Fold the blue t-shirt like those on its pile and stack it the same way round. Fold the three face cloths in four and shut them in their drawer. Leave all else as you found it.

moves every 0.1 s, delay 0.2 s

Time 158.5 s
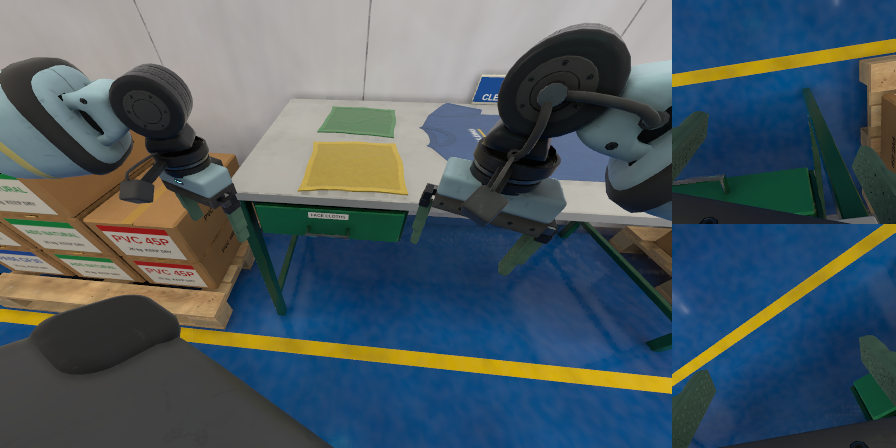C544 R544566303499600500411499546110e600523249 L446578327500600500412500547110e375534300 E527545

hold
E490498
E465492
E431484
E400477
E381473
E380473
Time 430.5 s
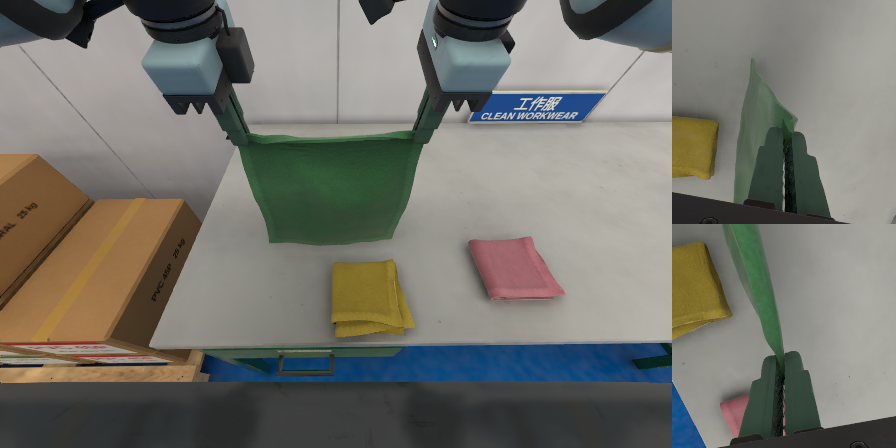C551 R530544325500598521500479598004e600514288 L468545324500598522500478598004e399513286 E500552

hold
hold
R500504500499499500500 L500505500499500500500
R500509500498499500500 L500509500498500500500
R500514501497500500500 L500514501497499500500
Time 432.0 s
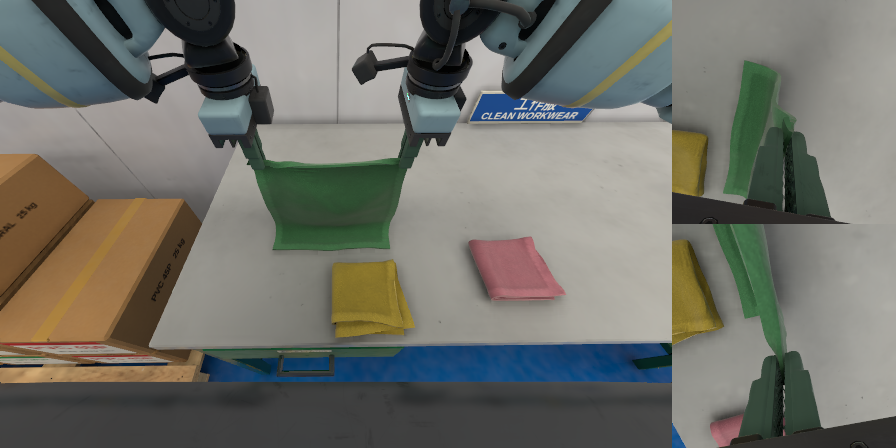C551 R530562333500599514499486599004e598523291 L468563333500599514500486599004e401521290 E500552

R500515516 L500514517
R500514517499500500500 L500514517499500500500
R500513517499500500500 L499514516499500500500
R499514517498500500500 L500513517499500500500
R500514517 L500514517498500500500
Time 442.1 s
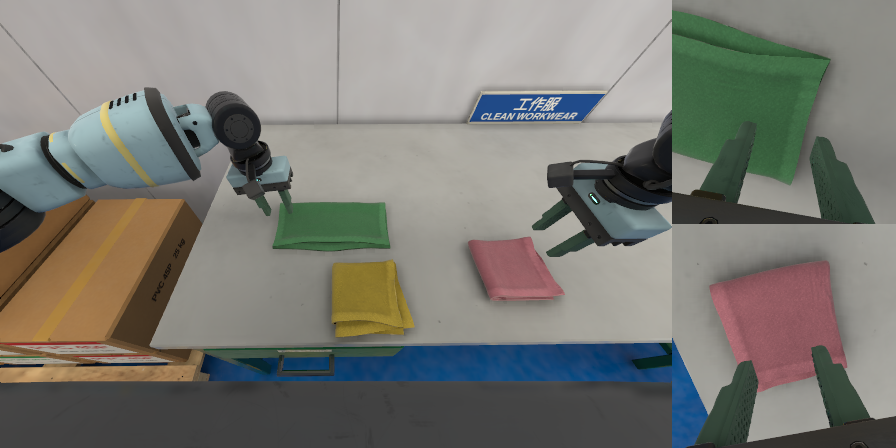C551 R595584308500600509499491600042e643538243 L468601339514599499401514500042e399545292 E500552

hold
R500500500
L500501500
L500503501
L500505501
L500507502
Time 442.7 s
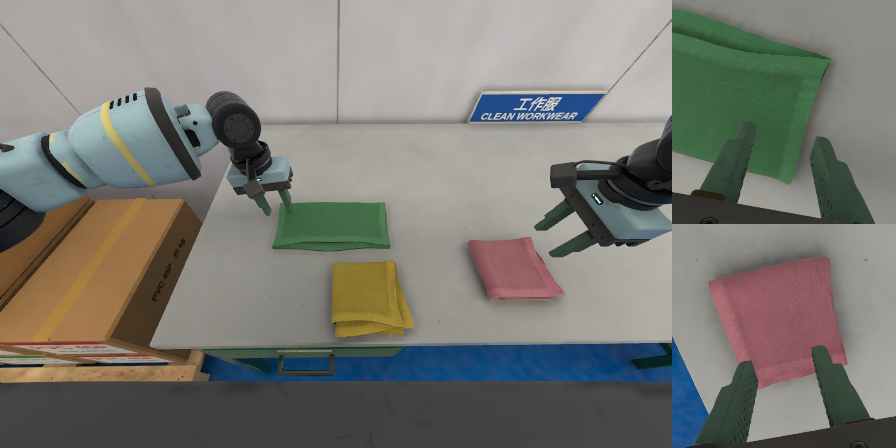C551 R595584307500600509499491600042e643538242 L468601339514599500401514500042e399545292 E500552

L500510503501500500500e501501501
L501512503
L501512503
L500512503
L500513502
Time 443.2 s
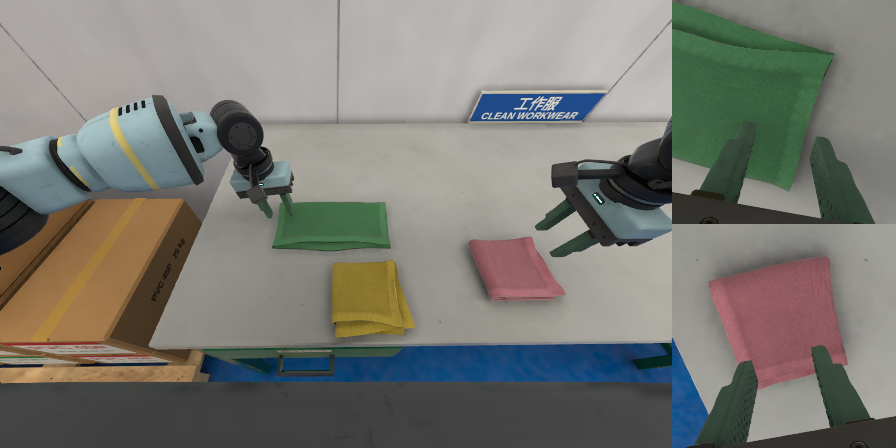C551 R595584307500600509499491600042e643538242 L468606340514599500401514500042e400546292 E500552

L500513501500499499500
L500513500
L500512500
L500511501
L500509501
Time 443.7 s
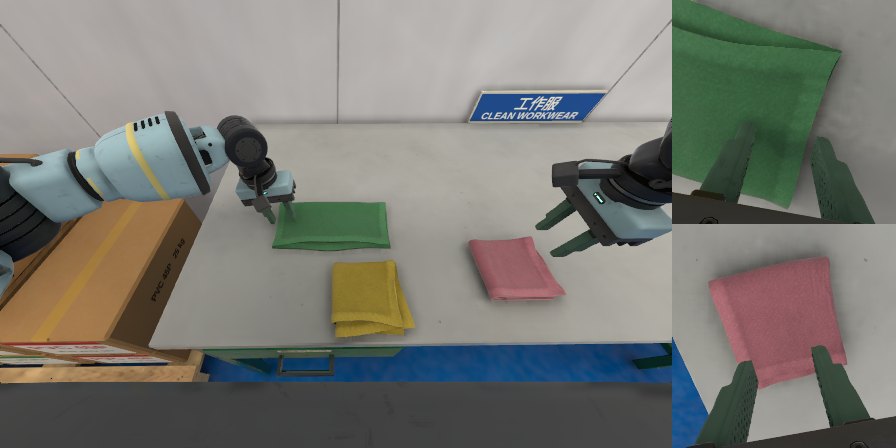C551 R595584307500600509499491600042e643538242 L468612340515599500401515499042e400549292 E500552

L500507500
hold
hold
L501502499500500500496
L501502499500500499493
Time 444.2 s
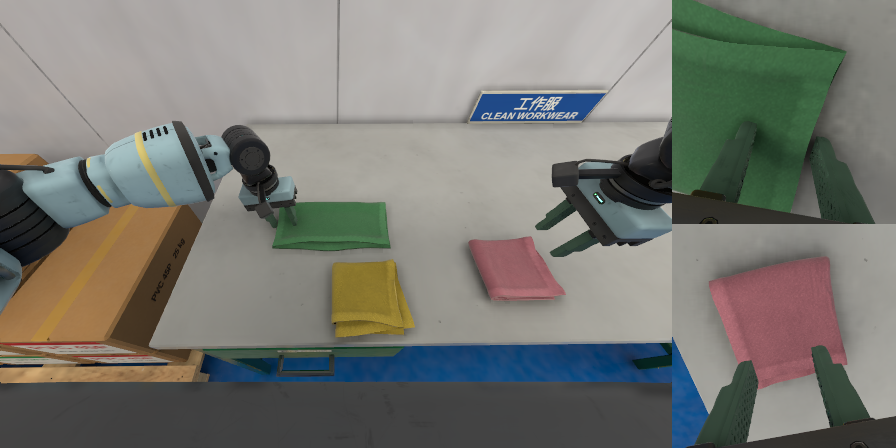C551 R595584307500600509499491600042e643538242 L468616341515599501401515499042e401551292 E500552

L502502500500500498500
L502501500500500498495
L503502500500500498500
L503501500500500497497
L503501500500500497500
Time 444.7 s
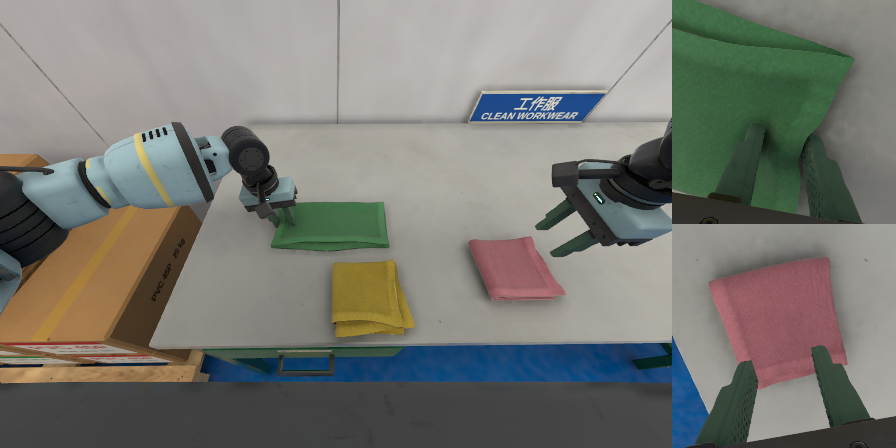C551 R595584307500600509499491600042e644538242 L469616341516599501401516499030e401552292 E500552

L503501500500500497496
L503501500500500497500
L503501500500500497496
L503501500500500496500
L502501500500500495496
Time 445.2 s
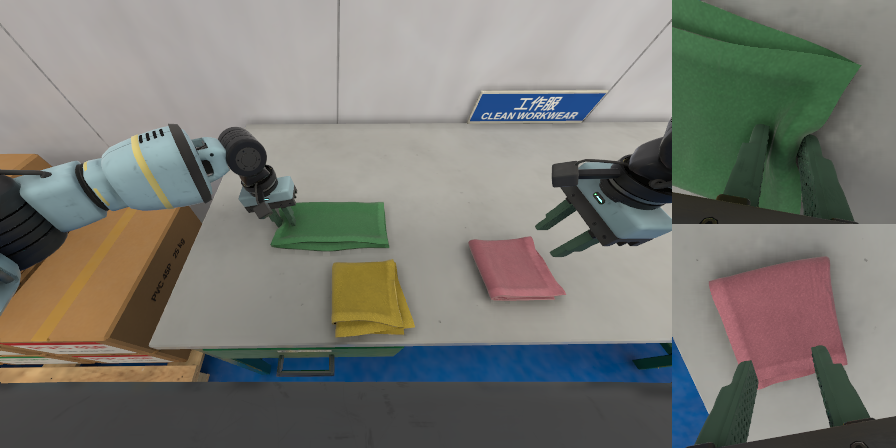C551 R595584307500600509499491600042e643538242 L470616341520598501402520499024e400553291 E500552

L502501500500500495500
L502501501500500495496
L503501501500500494500
L502501500501500494497
L502501500501500496500
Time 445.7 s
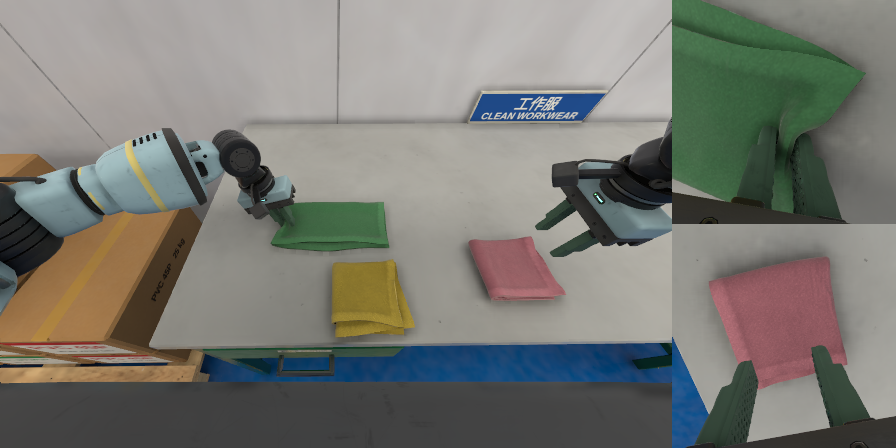C551 R595584307500600509499491600042e644538242 L471616341528596500404528499013e398554290 E500552

L503502500500500498497
Le501498501
L502502500500500499495
L502502500500500500495
L501502500500500500500
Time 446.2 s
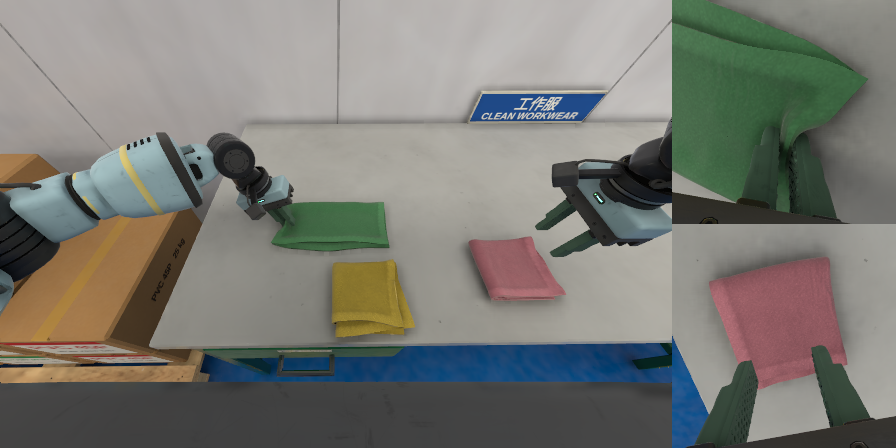C551 R595584307500600509499491600042e644538242 L472616341534594501406534499007e396555289 E500552

hold
hold
L501497500500500501500
L501492500500500502500
L503487500500500504500
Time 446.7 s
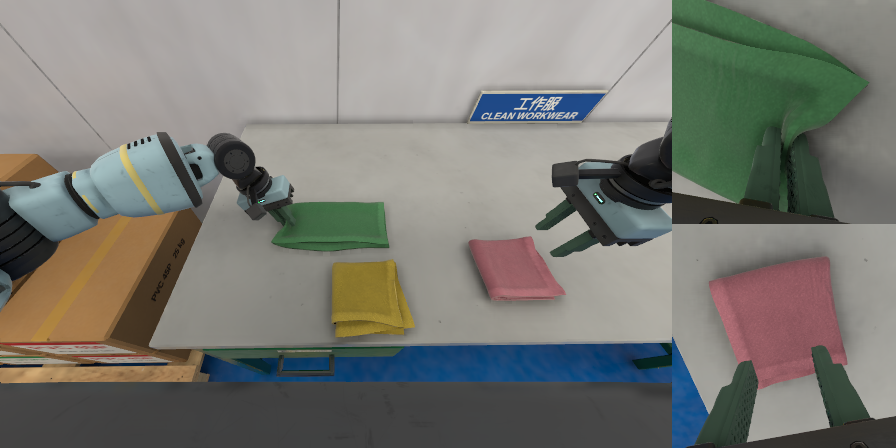C551 R595584307500600509499491600042e644538242 L472616341534594501406534499007e396555289 E500552

L504483500500500505500
L505480500500500505500
L506480500500500506500
L508481500500500506500
L509483500499500506500
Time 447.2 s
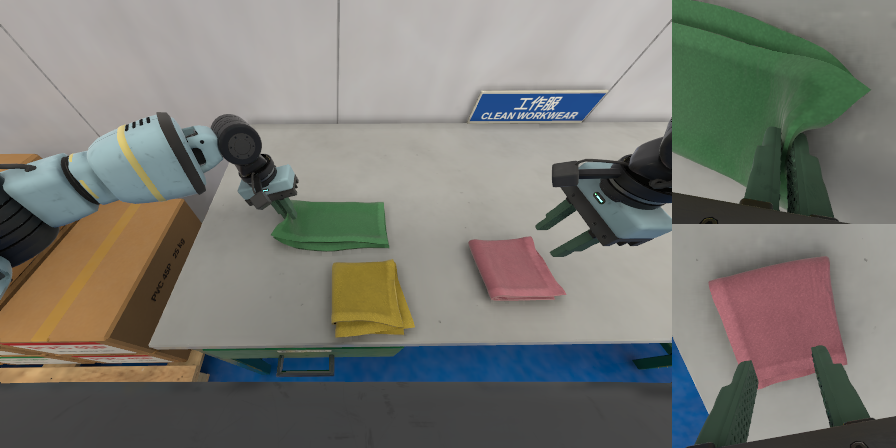C551 R595584307500600509499491600042e643538242 L474607340527596501404527499007e399551291 E500552

L510484500499500507500
L513484500500500507500
L515484500500500507500e520484508
L516485500500500507500e524483509
L517487500500500508500
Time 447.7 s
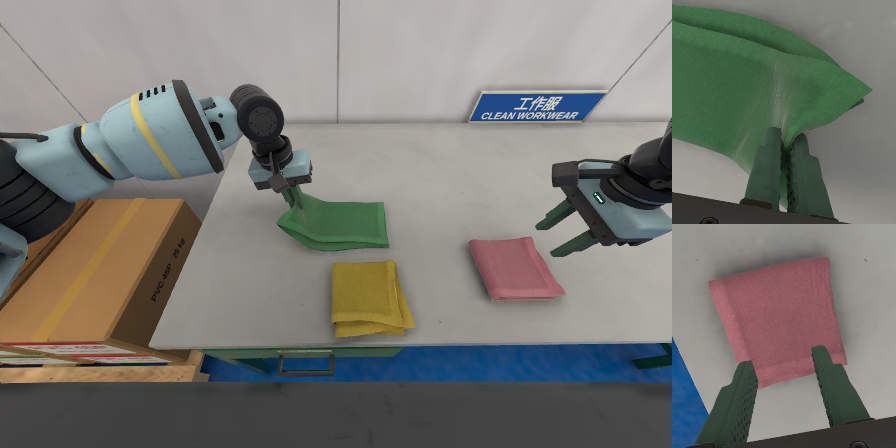C551 R595584307500600509499491600042e643538242 L480598341515599501401515499007e407544296 E500552

L518490500500500508500
L519492501500500506500
L520495501500500505500
L520496500500500505500
L521497500500500505500
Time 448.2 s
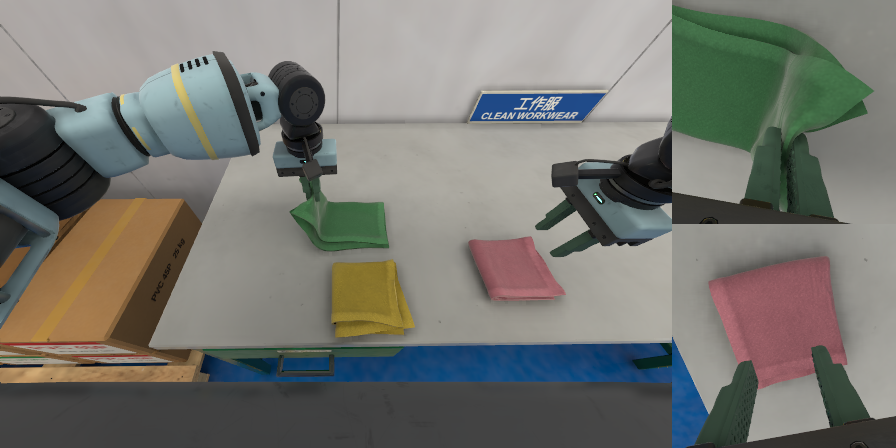C551 R595584307500600509499491600042e643538242 L491592341502600500400502499007e424537300 E500552

L521497500500500505500
L522498500500500505500
L521499500500500504500
L521501500501500503500
L521504501501500503500
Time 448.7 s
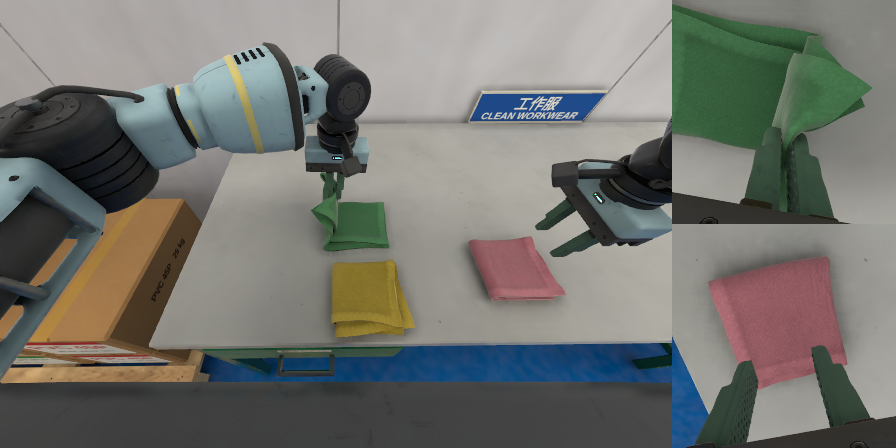C551 R595584307500600509499491600042e643538242 L501591341494600500400494499007e436536301 E500552

L522507501e528500498
L521510500500500502500
L520511500
L517513500
L514514500500500501500
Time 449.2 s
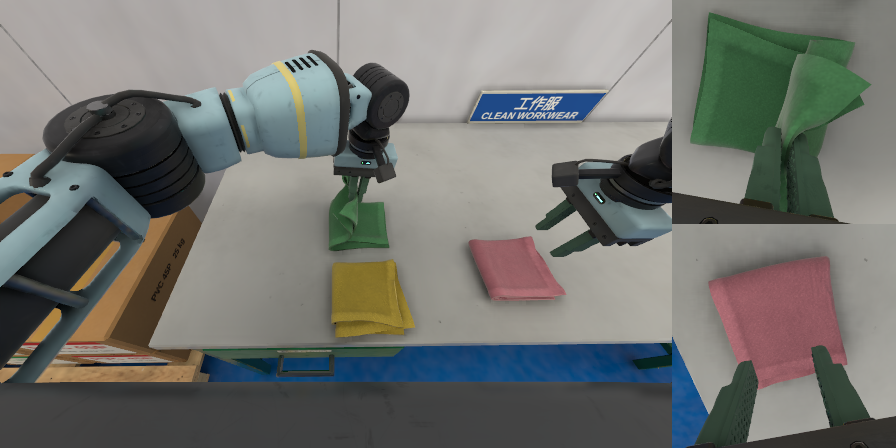C551 R595583307500600509499491600042e643538242 L514594341490600501400490499007e453537300 E500552

L512516501
L511518501
L509519500
L507518500
L505516500
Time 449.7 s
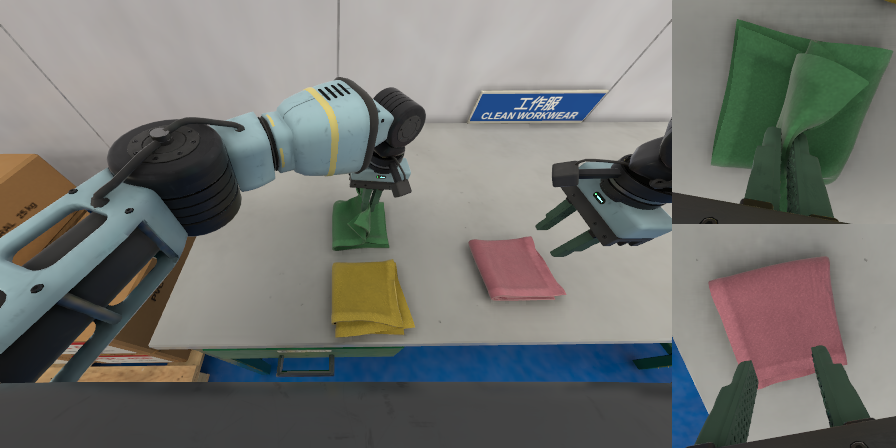C551 R595583307500600509499491600042e643538242 L520602341490599500401490499007e461541298 E500552

L502512500
L501506500
L500502500
hold
hold
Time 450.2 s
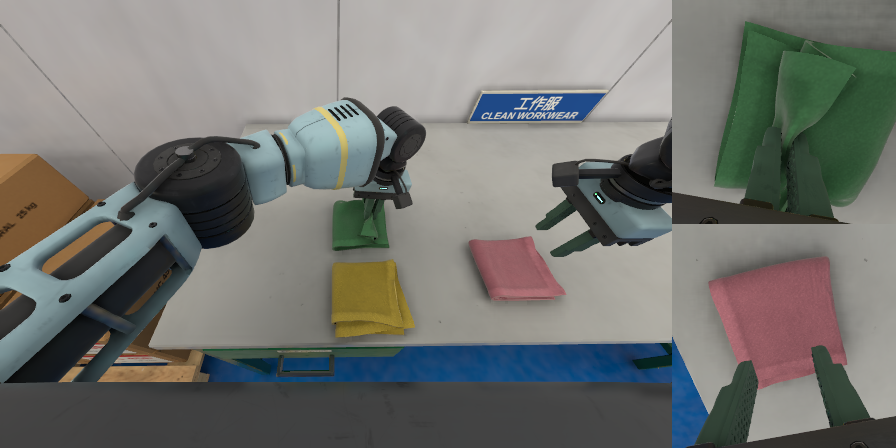C551 R595583307500600509499491600042e643538242 L522609341490599501401490499007e464546297 E500552

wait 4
L499499500
hold
L500500500
hold
L501501500500500499504
L501500500500500498500
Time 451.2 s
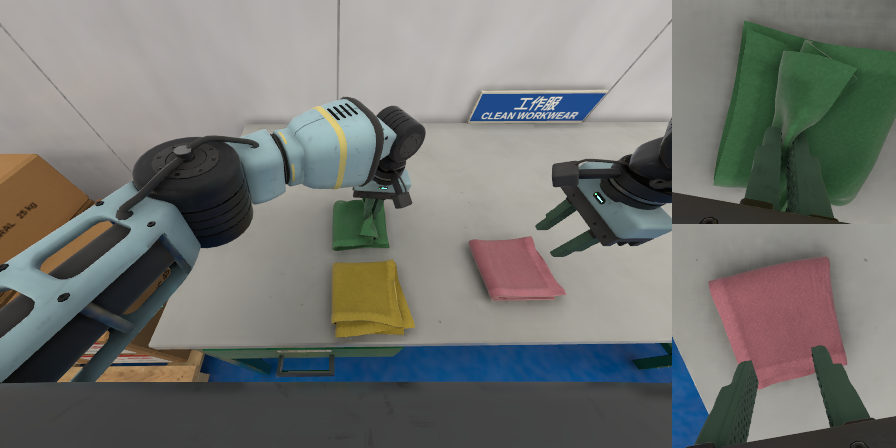C551 R595583307500600509499491600042e643538242 L521608341490599501401490499007e464545297 E500552

L502500500500500498510
L503501500500500497500
L503501500500500497511
L502501500500500497500
L502500500
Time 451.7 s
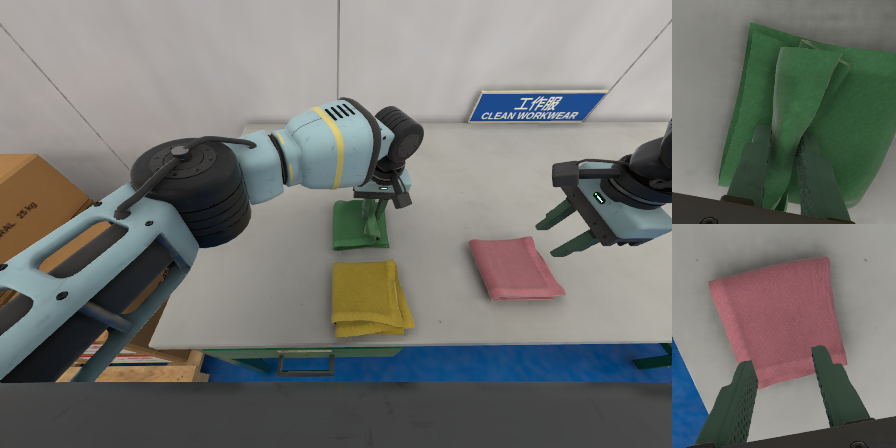C551 R595583307500600509499491600042e643538242 L522609341493600501400493499021e463546298 E500552

L501500500500500499500
hold
hold
hold
hold
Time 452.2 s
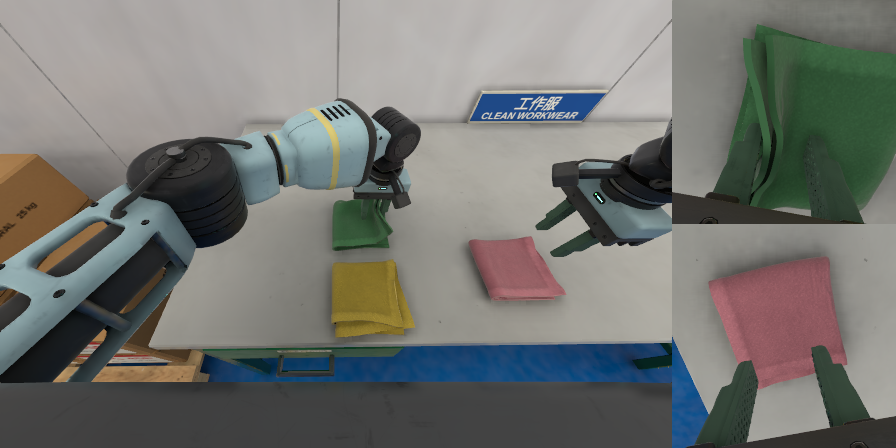C551 R595583307500600509499491600042e643538242 L523609341496600501400496499032e461546298 E500552

L503498500500500499500
L507495500500500497500
L510491500500500496500e504493500
L510489500500500496500
L508487500500500496500
L505487500500500496500
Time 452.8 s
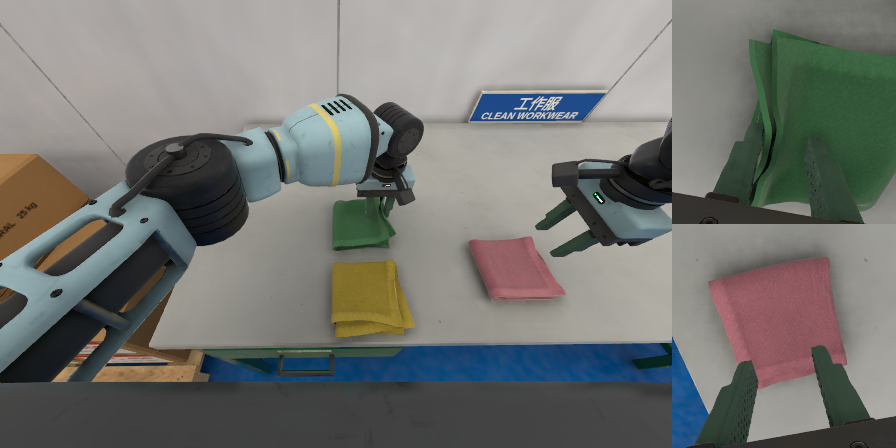C551 R595584307500600509499491600042e643538242 L526606341500600501400500499032e462545298 E500552

L500486499500500497500
L498486497
L496485495
L494486493
L491487492
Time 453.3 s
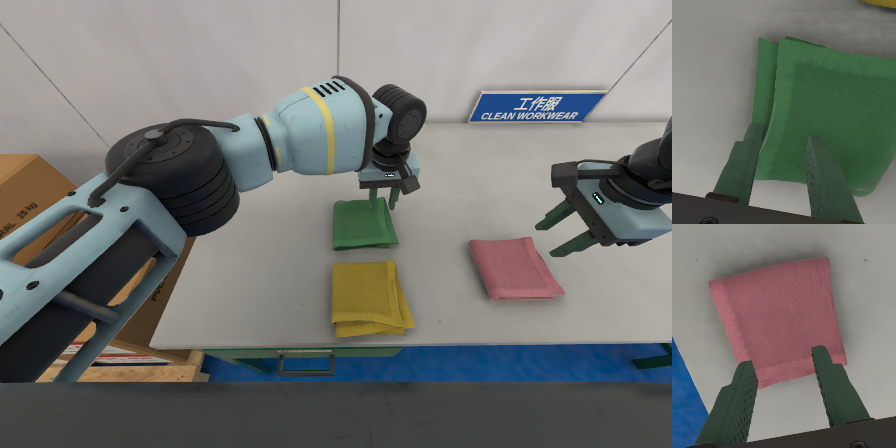C551 R595584307500600509499491600042e644538242 L528599340506600501400506499032e460542299 E500552

L490488493
L491490494
L492493495
L495497497
L498499499
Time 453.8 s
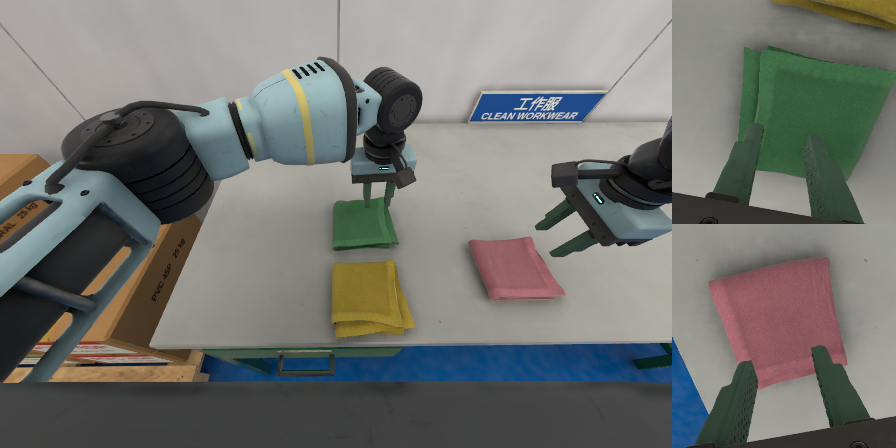C551 R595584307500600509499491600042e643538242 L523593337506600501400506499032e452539300 E500552

hold
hold
R494501502500497499500 L495500498500501501500
R488502504499494499500 L488499495501502501500
R482502506498492499500 L481498493502503500500e475493502
R478503508498490498500 L477498491502504500500e472494502
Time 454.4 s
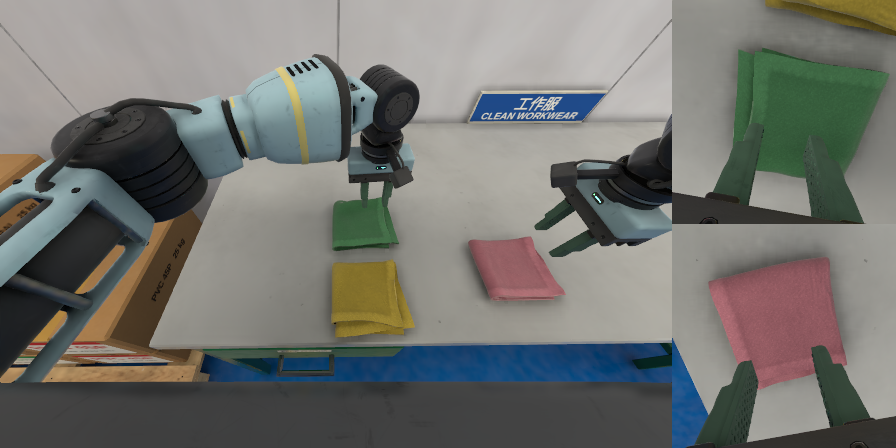C551 R594584308500600509498491600042e643538243 L521592336505600500400505500032e450538301 E500552

R474504509498487497500 L474498489502504501500e470496501
R471504510497486497500e486495530 L472498488502504502500
R470503510497486498500 L470497487502504502500
R470504510498486498500 L470497487502505501503
R471505510498486497500 L470498487502505501500
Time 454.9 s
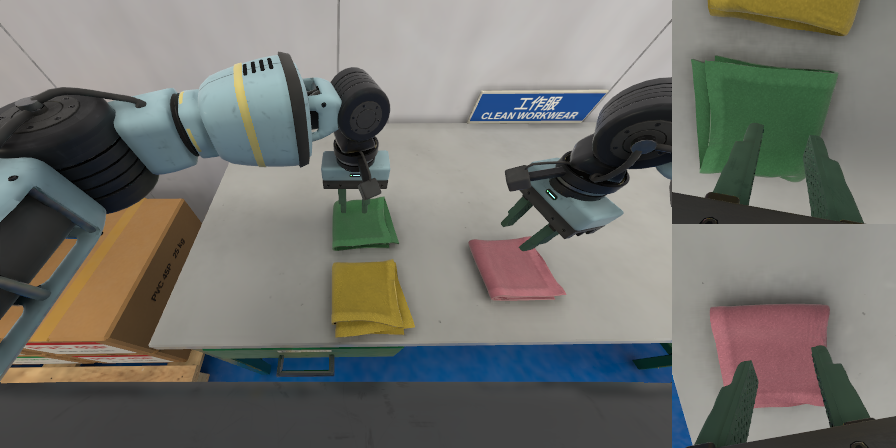C551 R580586313503600505475496597042e635536260 L507591330503600505400503507032e431535301 E500552

R471504510498486497500 L470497488502505501500
R471504510497486498500 L471497488502505501500
R471504510497486498500 L471497488502505502500
R470504511498486498500 L470497487502504502500
R471504511498486497500 L470497487502504501500e471494489
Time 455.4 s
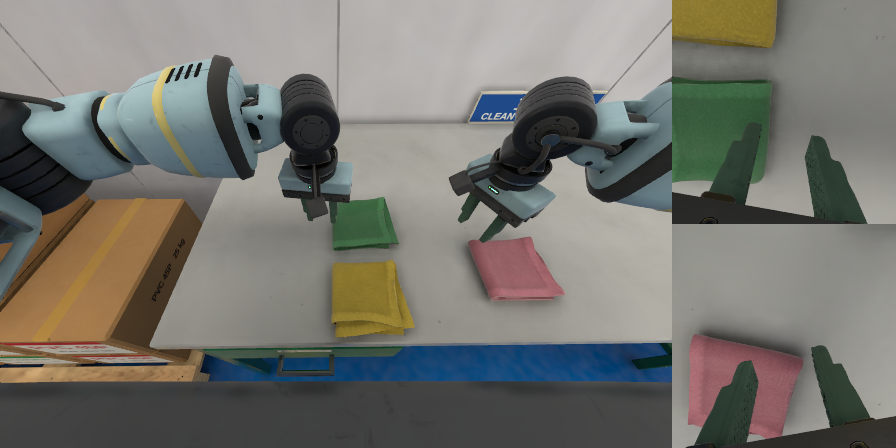C551 R565588317507600501452502588042e626537273 L493590324503600508401501516035e417535299 E500552

R471504510498486497500e472497523 L471497488502505501500
R470504510498486498503e470496522 L471498488502505501500
R470503511498486498500 L471498487502504501500
R471504511497486498500 L470498487502504502503
R471504511497486498500 L471497488503505502500
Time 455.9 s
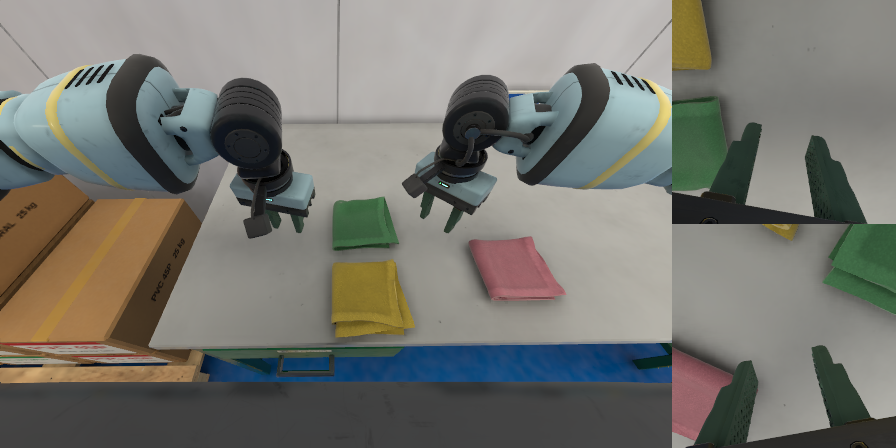C551 R549590323511599499431508572045e611535286 L477587317501599513403498524035e401532292 E500552

R471504510498485497500 L471497488503505501500
R471504510498485497500 L471497488502505501500
R471504511498486498500 L471497487502504501500
R471504511498486498500 L471497487502504502500e473498476
R471504511498486498500 L471497488502505502500e474497474
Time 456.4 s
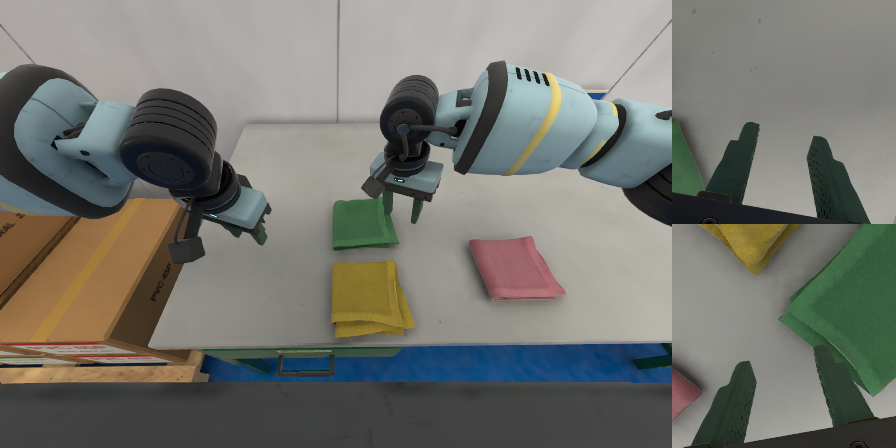C551 R533592328517599498415516550045e594536295 L461586310501598518406495533038e385532283 E500552

R470504511498486497500 L471497488502505501500
R470505511497486497500 L471498487502504501500
R470504511497486498500 L471498488502504501500
R471503511498486498500 L471497488503505502500
R473503510499487498500 L474497488502505502500
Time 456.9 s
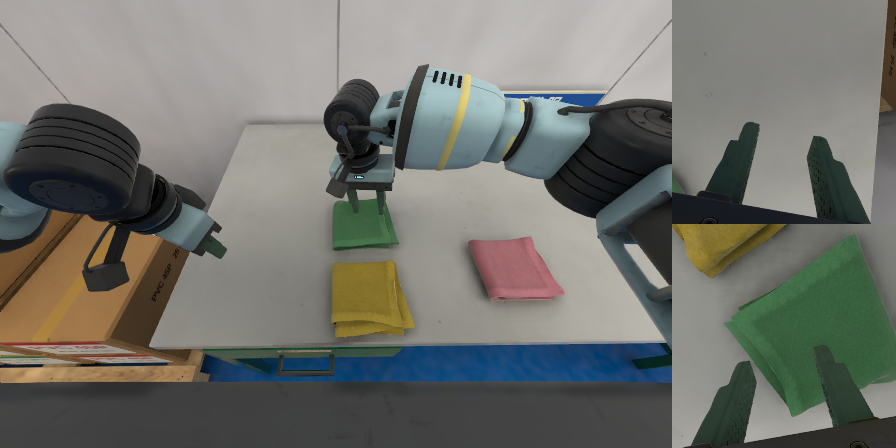C551 R515595335522597498405522522045e570538300 L443585303500597522409491541038e369533265 E500552

R476503509499489498500 L477498489502504501503
R481503508499491498500 L481499492
R486502506499493499500 L486499495501502501500
R492501503499496500500 L492499497
hold
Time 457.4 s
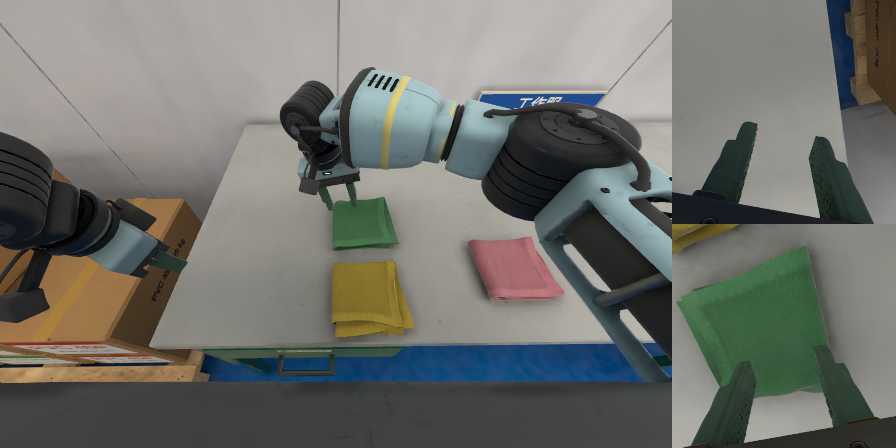C551 R504596340526597500403526503045e556538300 L431584298500597526412488546041e361535252 E500552

hold
hold
hold
hold
R500503500
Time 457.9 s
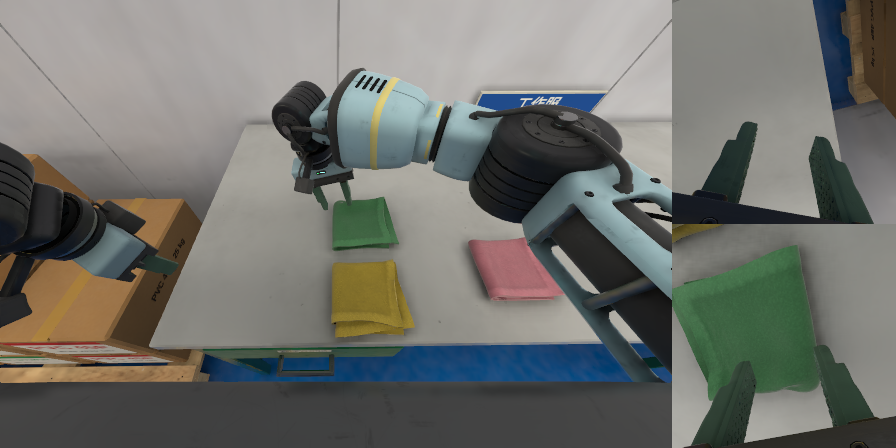C551 R501597340526597500403526499045e554539300 L429583297500596526413487547041e360536249 E500552

R500506500
R500509499
R500511499
R501513499
R500514499
R500515499
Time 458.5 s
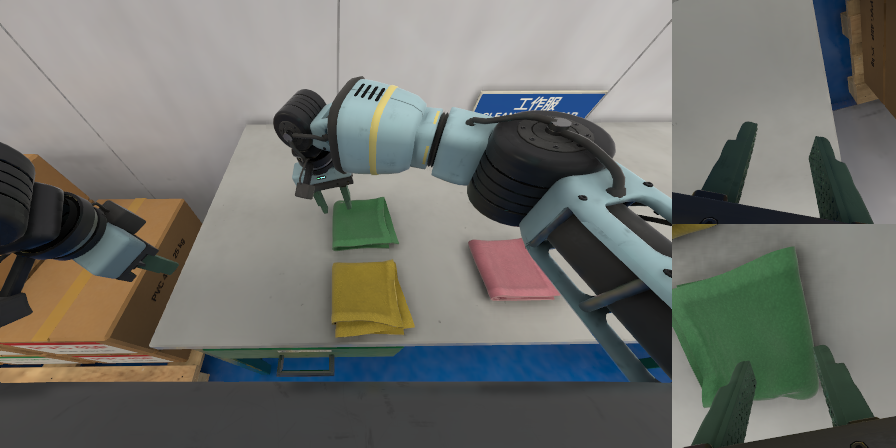C551 R501600340526597500403526499045e554540300 L429583297500596526413487547041e360536249 E500552

R500515499
R500515499
R500514500
R500513500
R500512500
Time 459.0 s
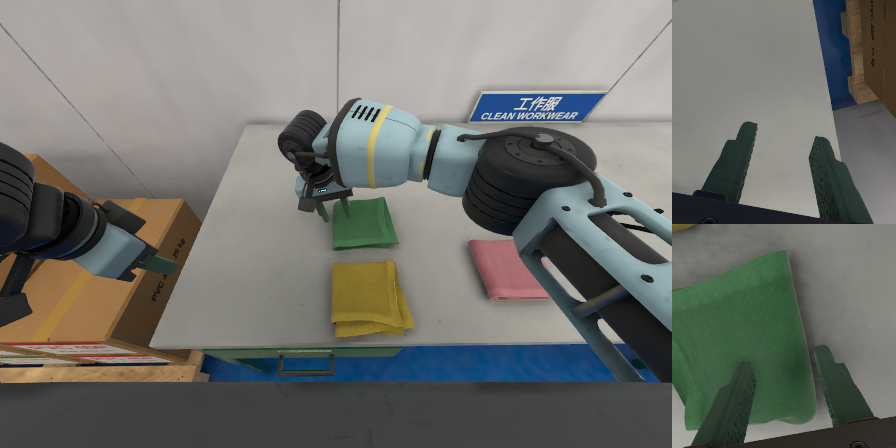C551 R501609340526597500403526499045e553546300 L429583297500596526413487547041e360536249 E500552

R500509500
R500507500
R500504500
hold
hold
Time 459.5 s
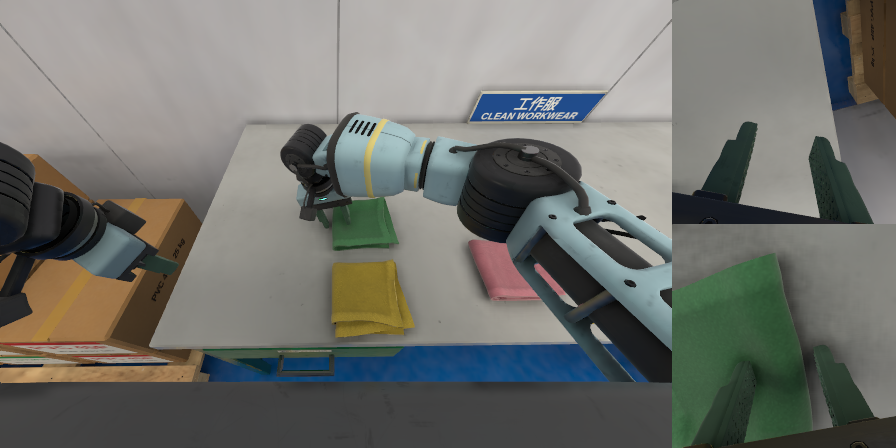C551 R501614340526597500403526499045e553548300 L429583297500596526413487547041e360536249 E500552

R501502500500500498497
R502502500500500497493
R502502500500500497500
R503501500500500496495
R504502500500500496500
R503501500500500496496
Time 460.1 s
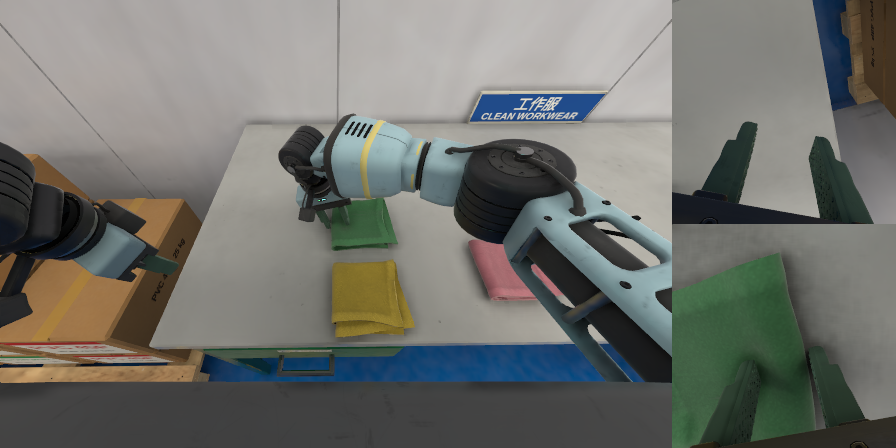C551 R502614340529596500404529499038e551548300 L429583297500596526413487547041e360536249 E500552

R503501500500500495500
R503501500500500494496
R503502501500500494500
R503502501500500496495
hold
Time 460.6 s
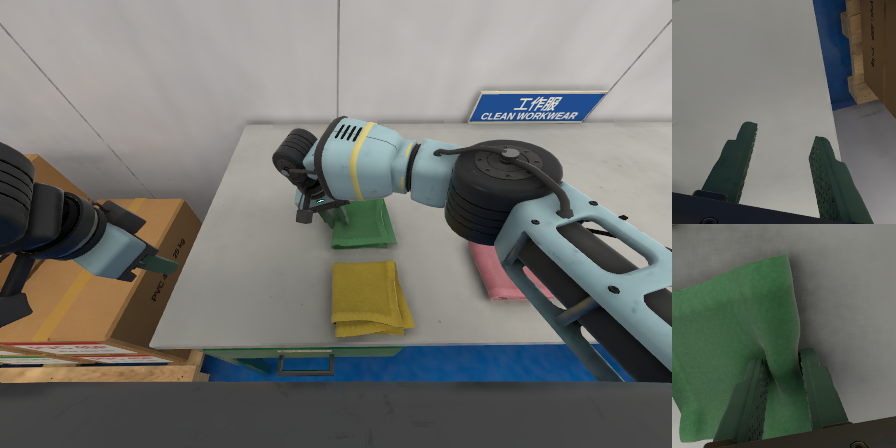C551 R503614340537593500407537500026e547548299 L429583297500596526413487547041e360536249 E500552

R503502500500500499496
R504503500
hold
R503503500500500500491
R502503500500500500491
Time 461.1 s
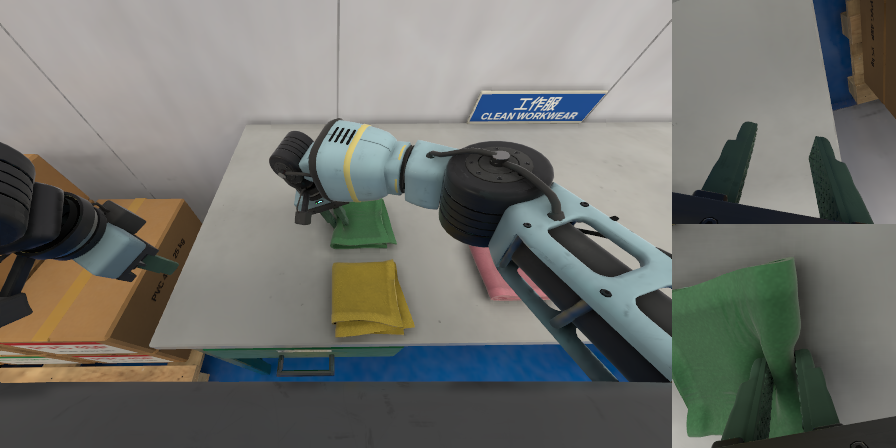C551 R504614340540591500409540500019e546548299 L429583297500596526413487547041e360536249 E500552

R501503500500500500493
R501503500500500500493
R501504500499500500495
R501504500499500500495
R501504500500499500495
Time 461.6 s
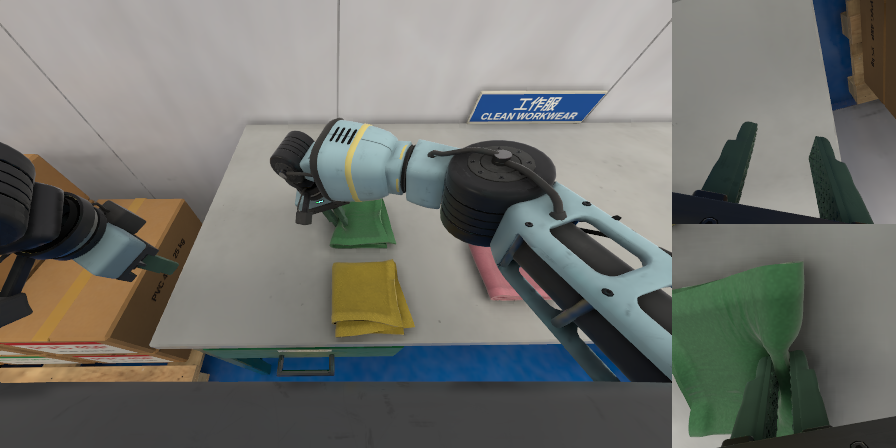C551 R504613340541591501409541500011e546548299 L429583297500596526413487547041e360536249 E500552

hold
hold
R502501500499500502500
R502497500499500503500
R503493500499500504500
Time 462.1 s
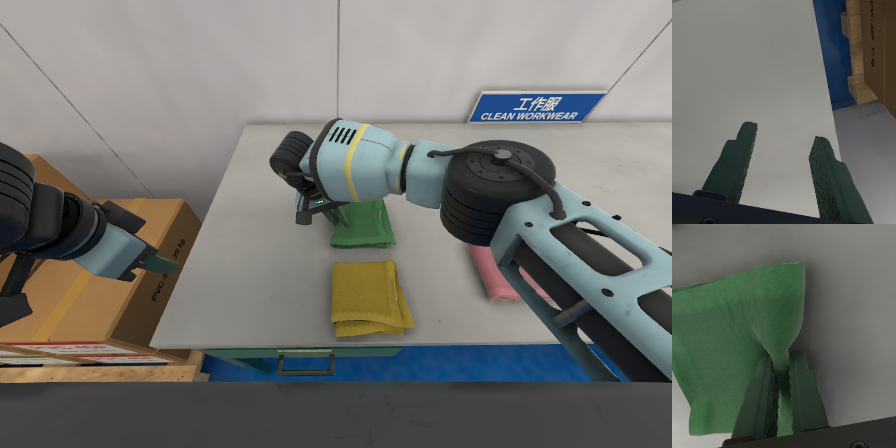C551 R504613340541591501409541499010e547547299 L429583297500596526413487547041e360536249 E500552

R504489500500500505500
R504485500500500505500
R505483500500500506500
R505482500500500506500
R505482500500500506500
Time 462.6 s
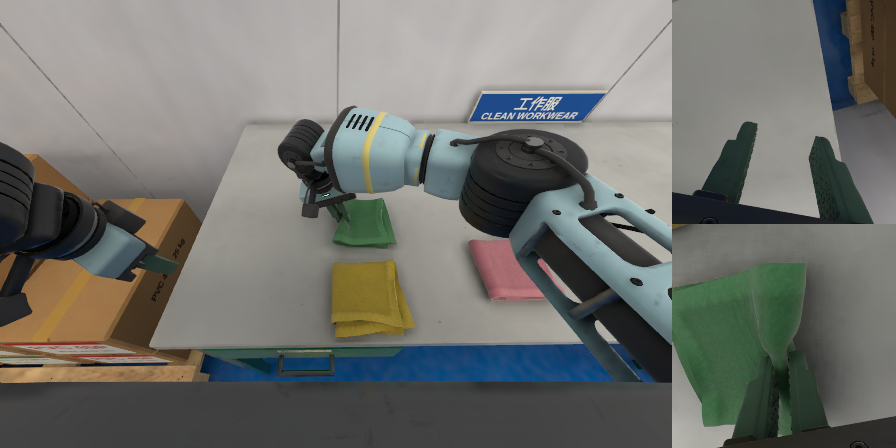C551 R506609340534594501406534499009e553545300 L429583297500596526413487547041e360536249 E500552

R505483500499500506500
R506483500499500506500
R506483500500500505500
R506483500500500505500
R506483499500500505500
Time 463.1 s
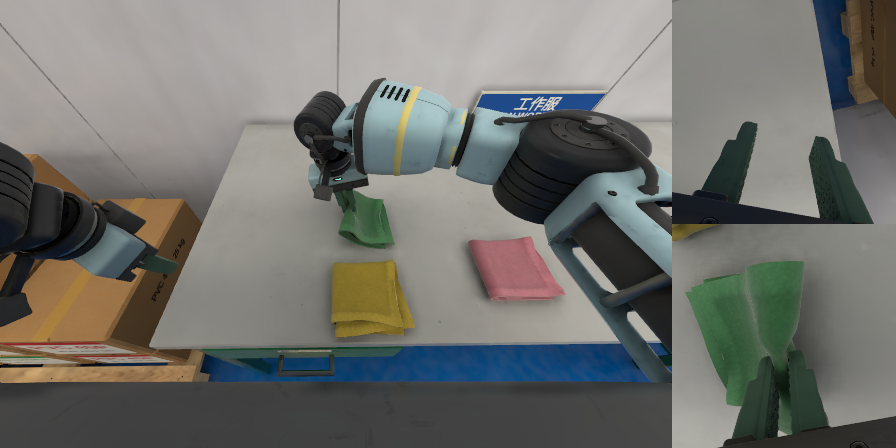C551 R509598340523597500403523499009e565539301 L429583297500596526413487547041e360536249 E500552

R507483499499500505500
R507484500499500505500
R507484500500500505500
R508484499500500505500
R508483499500500506500
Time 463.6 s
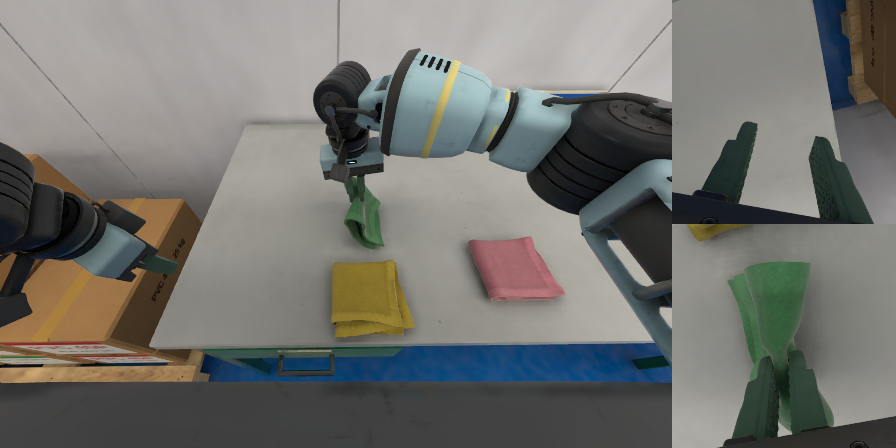C551 R512590340515599500401515499009e572536300 L429583297500596526413487547041e360536249 E500552

R508483499500500506500
R508484499500500505500
R507486499499500504500
R507487500499500504500
R506489500500500504500
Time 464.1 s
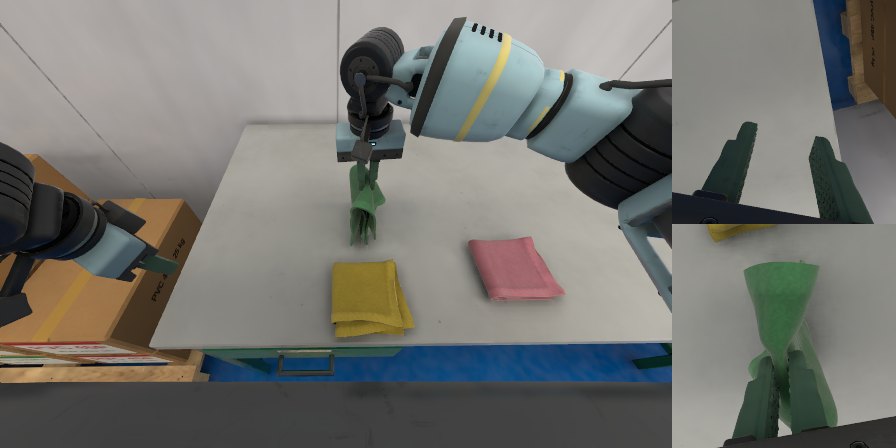C551 R517581339505600501400505499009e580533299 L429583297500596526413487547041e360536249 E500552

R504492499
R502496499500500501500
hold
hold
hold
